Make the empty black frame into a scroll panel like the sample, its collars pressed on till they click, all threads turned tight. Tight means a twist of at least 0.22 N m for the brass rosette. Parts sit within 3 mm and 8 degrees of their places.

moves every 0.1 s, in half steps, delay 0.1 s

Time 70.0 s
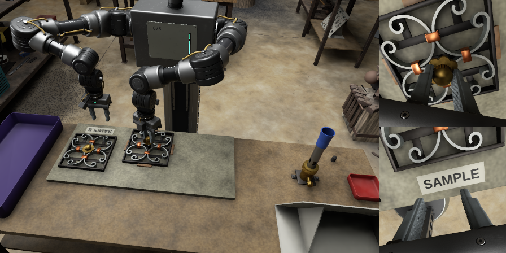C543 R406713486500600500400500509051e352620498 L462716459500600500582500443027e518623453

L501512502500500500500
L500498500
hold
hold
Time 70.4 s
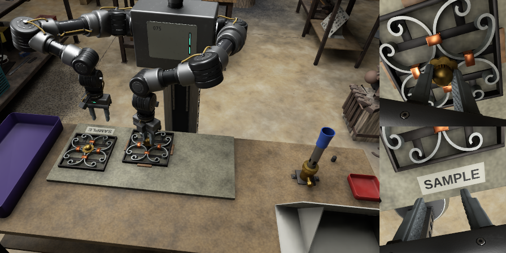C543 R406713486500600500400500509051e352620498 L462718459500600500583500443027e517625453

L500500500
L501504502
L501510502
L501516502
L500516500
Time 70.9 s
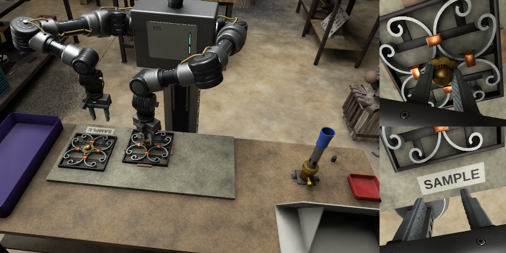C543 R406713486500600500400500509051e352620498 L461719460500600500582500443027e517626453

L500514500
L500510500
hold
hold
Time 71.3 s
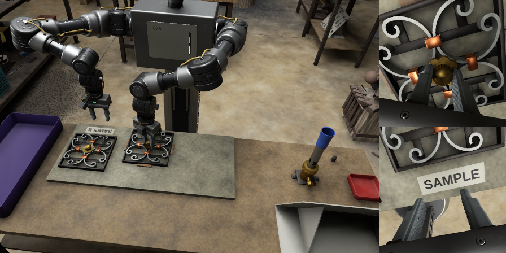C543 R406713486500600500400500509051e352620498 L461722460500600500582500443027e516628453

L501504502500546500500
L501504502500592500500
L501504502500620500500e488470506
L501504502500626500500
